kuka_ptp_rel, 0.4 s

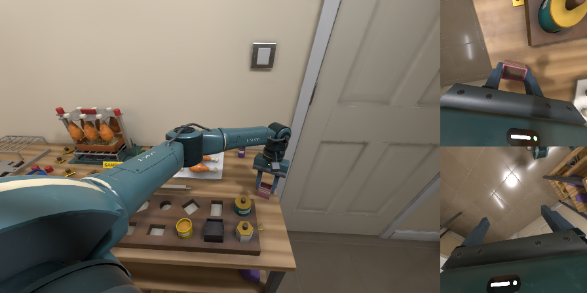R joints 143 81 -111 111 -70 116 -146, 330 -399 330, 0 0 -100, 0 100 0, 110. L joints 76 20 -84 53 -92 92 -138, 555 160 42, -21 -3 -98, -14 99 0, 43. Torso joints 338. Base. Head 34 34. Camera 102 50 523, 68 46 -57, 56 -83 0

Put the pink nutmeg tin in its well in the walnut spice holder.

L: PTP_REL {A1 3.54, A2 1.06, A3 1.10, A4 1.92, A5 1.51, A6 3.91, A7 1.11}
L: GRIP(33.3)
